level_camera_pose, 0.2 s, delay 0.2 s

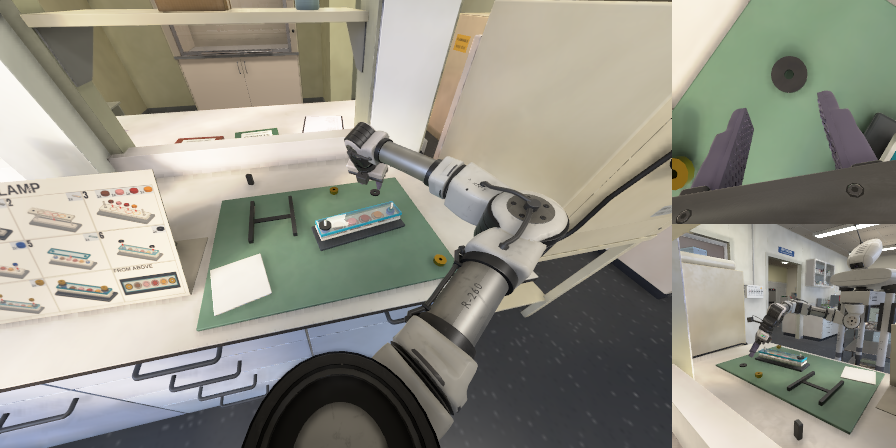R 116 439 624, 25 86 44, 88 -1 -48, 50. Base. Head 3 46. Camera 518, 0 71 70, 100 0 0
R529610406525586544588499452050 B500500500 E500500

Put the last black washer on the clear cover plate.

R536616414523586546589500455050 E501500
